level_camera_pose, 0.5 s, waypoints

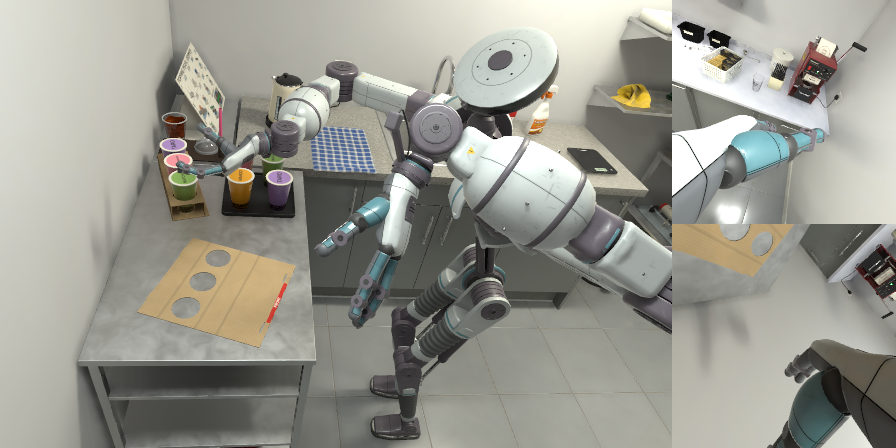R -290 694 1103, -97 -21 8, -15 35 -92, 119, tips 21 -14 152, 30 130 154, 6 130 154. L 61 512 548, -78 63 -3, -36 -40 84, 70, tips 103 -78 121, 35 -165 133, 6 -171 142. Base. Camera 1978, 9 63 77, 99 -14 0
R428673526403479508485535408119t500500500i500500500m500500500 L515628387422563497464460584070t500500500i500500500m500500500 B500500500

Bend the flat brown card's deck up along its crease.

R427673526m500497500 L515628387422563497465460584034t469450470i502488487m500481484
